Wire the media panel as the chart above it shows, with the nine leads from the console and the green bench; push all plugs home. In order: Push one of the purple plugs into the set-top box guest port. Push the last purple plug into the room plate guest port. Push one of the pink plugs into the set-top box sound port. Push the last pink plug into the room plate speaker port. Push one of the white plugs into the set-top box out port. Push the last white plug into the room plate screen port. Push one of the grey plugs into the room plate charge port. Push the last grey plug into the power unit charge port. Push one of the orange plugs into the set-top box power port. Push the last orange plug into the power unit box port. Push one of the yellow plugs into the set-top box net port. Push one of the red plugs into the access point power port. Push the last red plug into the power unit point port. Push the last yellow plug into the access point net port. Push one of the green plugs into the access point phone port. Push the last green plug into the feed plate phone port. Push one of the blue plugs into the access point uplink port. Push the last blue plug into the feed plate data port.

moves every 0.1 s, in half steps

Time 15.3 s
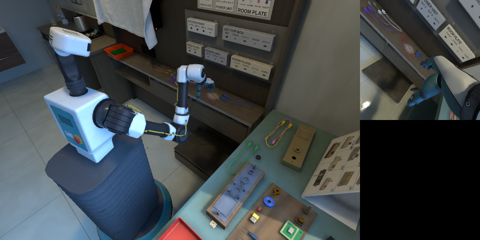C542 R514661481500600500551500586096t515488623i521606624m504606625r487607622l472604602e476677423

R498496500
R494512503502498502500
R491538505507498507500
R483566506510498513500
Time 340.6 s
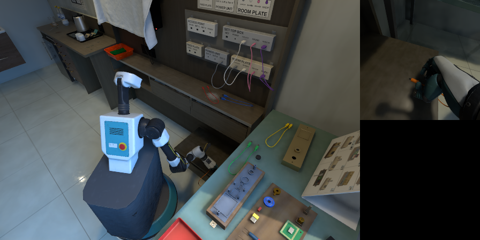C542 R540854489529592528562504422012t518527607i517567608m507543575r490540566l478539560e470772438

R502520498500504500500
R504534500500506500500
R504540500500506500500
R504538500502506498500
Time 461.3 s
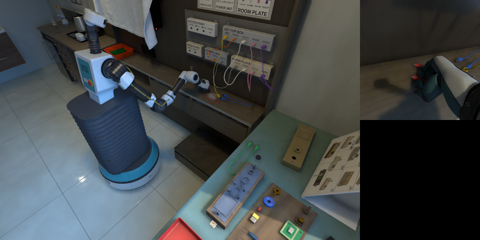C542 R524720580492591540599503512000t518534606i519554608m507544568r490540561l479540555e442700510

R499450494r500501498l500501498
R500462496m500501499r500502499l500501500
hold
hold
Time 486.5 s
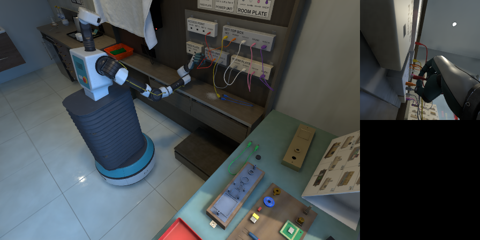C542 R529656577594492467486402487000t518535606i519554608m507545563r490543556l478541551e432697539

R507496507498498502500
R505496507
R503496506
R503496506
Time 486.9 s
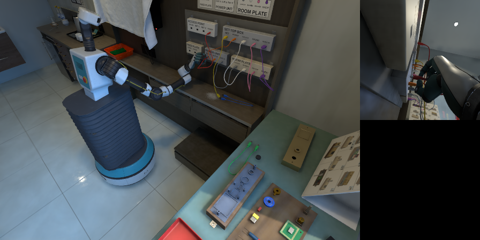C542 R531656579594492468488402487000t517535606i519554608m507545563r490543556l478541551e433696540

R503496506
R503496506
R500496504
R502496504
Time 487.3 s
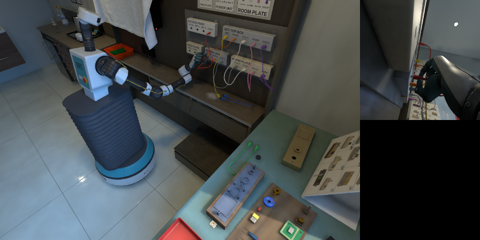C542 R531656579594492468487402487000t517535606i519554608m507545563r490543556l478541551e433695542

hold
R500496504
hold
hold
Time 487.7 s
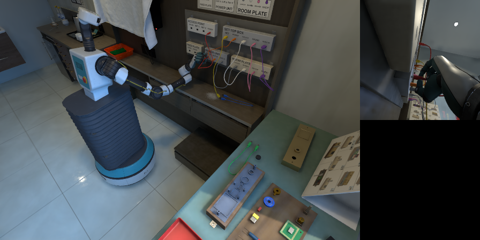C542 R532656580594492468487402487000t517535605i519554608m507545563r490543556l478541551e433694542

hold
hold
R505500506t503516492i503484488
R507500509t504518491i504482487
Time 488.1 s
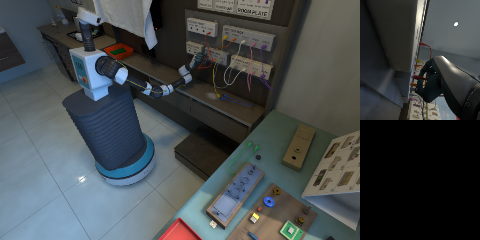C542 R532656580594492468487402487000t516535605i519554607m507545563r490543556l478541551e434694542

R512502513
R512502515i504482487
hold
R505500507
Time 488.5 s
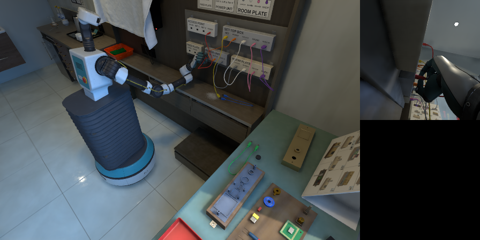C542 R534656581594492468487402487000t516537604i519554608m507545563r490543556l478541551e435693544

hold
hold
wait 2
R498498502t504513494i504484489
R498496500500500500500t501505498i501493496
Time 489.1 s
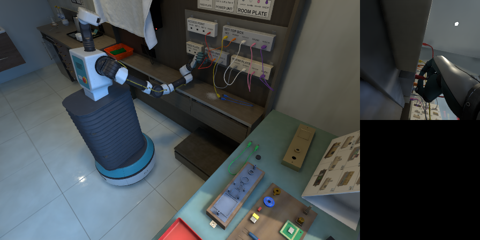C542 R534656581594492468487402487000t516537605i519554608m507545563r490543556l478541551e435693544

Rt500499500i500501500
R496496500t500497500i500502500
R484498504t501495500i500504499
R471498511t500487502i498514499m500499505r500499504l500499503
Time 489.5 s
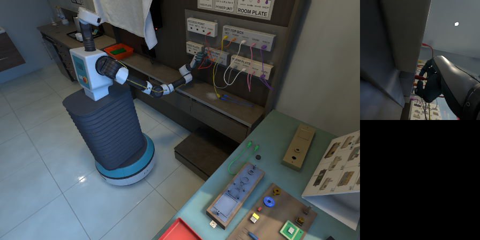C542 R533656582595492468487402487004t515533605i518558608m507545563r490543556l478541551e434693544

R452500522t501489502i498515498m500499506
R441498529t501495501i499510499m500500506r500497504l501497504
R441500531i500501500m500500506r500497504l501499505
R449500530m500499505
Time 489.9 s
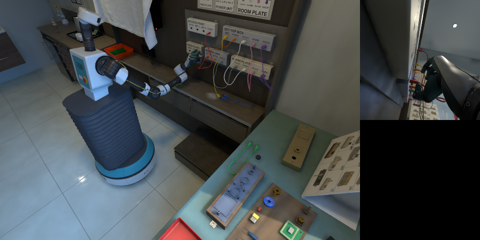C542 R522657588594492468488402487018t517524606i517571607m507544571r490539562l479539557e428698546

R468500518r500500502
Rm500500502r500500502l500500502
hold
R498496500r500501501
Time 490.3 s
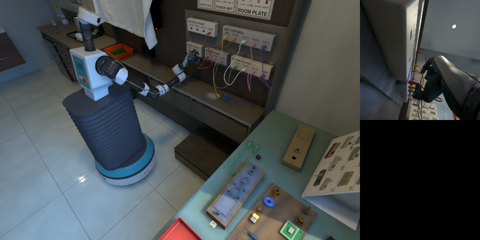C542 R519658589594492468487402487017t517525606i517570607m507544574r490539565l479539560e426699547

Rr500501501
Rt501499501i500501502
Rt501494509i498508511
Rt501482517i498521517
Rt500471515i498528513
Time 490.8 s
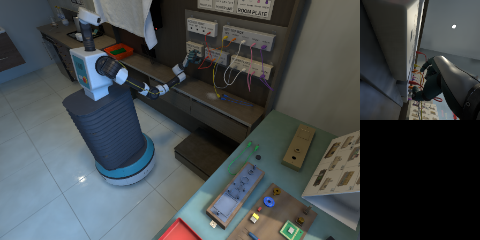C542 R519658589594492468487402487037t518513620i515586623m507544574r490540566l479539560e426699547

Rt498471507i500522505
Rt499482501i501514499
Rt498492499
Rt499497499
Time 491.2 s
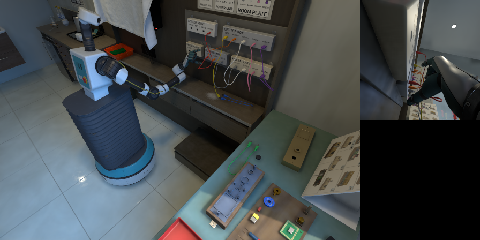C542 R519658589594492468487402487071t516489623i515605624m507544574r490540566l479539560e426699547

hold
hold
hold
hold
R491510493501508512500t500514502i500486502
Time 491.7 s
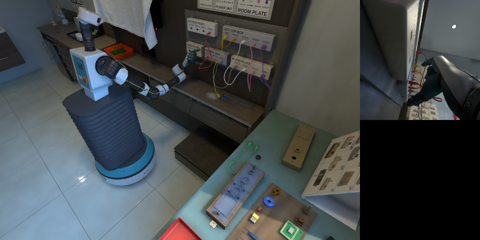C542 R519658589594493468488402487071t515488623i515605624m507544574r490540566l479539560e426699547

R484528484503516528500t500518502i500482502
R479544478503524540500i500485501
R481554474499526546500t500511500i500489500
R485562472496528551500t500511500i500489500
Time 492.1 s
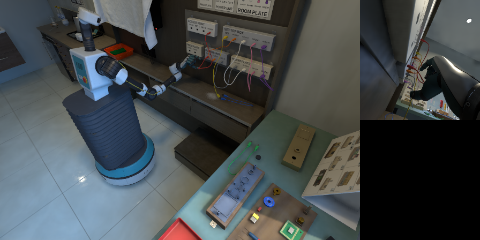C542 R516669584586519453514402486042t515508625i515584626m507544574r490540566l479539560e420702550

R488566469494526553500t500513500i500489500
R493566471490524553500t500511500i500489500
R499566472488524556500t500509500i500494500
R507564473484522554500t500498500i500498500
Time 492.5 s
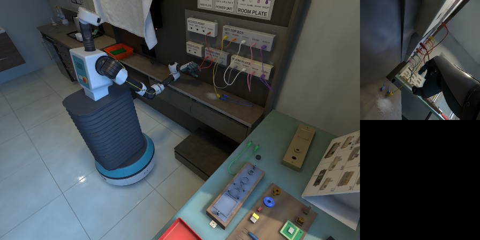C542 R515685577564545437548413488023t515521625i515573626m507544574r490540566l479539560e418702553

R513560472482518554500t500508498i500489498m500500499r500500499l500500499
R523554469480516553500t500503500i500498500m499500500r500500501l501500500
R534550466478514553500t500513498i501489498m500500499r500501499l500500499
R546544461478508553500t500499501i500504501m500500501r500500501l500500501
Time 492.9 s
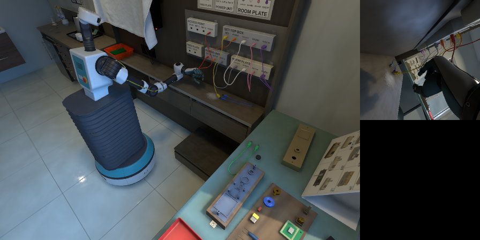C542 R518696571540553425573432492015t515525624i516567625m506544574r490540566l479539559e423698555

R558538459480504553500
R567530456482496552500i499506501
R574526457486490550500
R578524461491484543500
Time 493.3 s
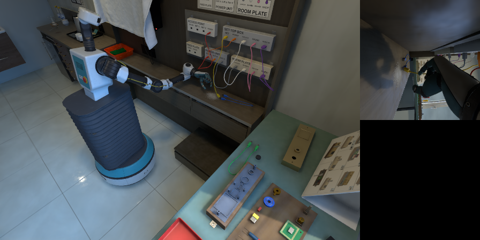C542 R533705561520553418594467502019t515523625i515570626m506544575r490540566l479539560e433689555

R579520465496478539500l500500499
R569514472500476532500
R556508482503476524500
R531502490504484514500
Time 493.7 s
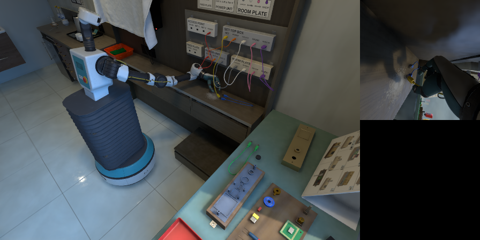C542 R547709556520557420598488516019t515523625i515571626m506544575r490540566l478539559e442679554

R510498497
hold
hold
hold
R499502490
